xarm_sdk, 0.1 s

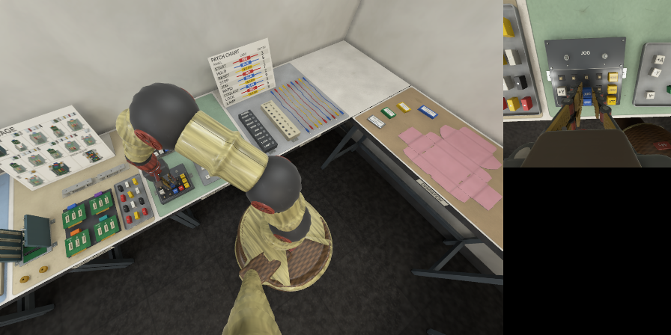R 530 269 71, 0 0 -100, -12 -99 0, 19. Camera 27 156 885, 35 -28 -89, -62 -79 1
arm.set_servo_cartesian([529.6, 269.5, 70.6, 179.8, 0.0, -6.8])
arm.set_gripper_position(124)

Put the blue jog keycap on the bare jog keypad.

arm.set_servo_cartesian([529.8, 269.8, 68.5, 179.8, -0.1, -6.6])
arm.set_gripper_position(88)
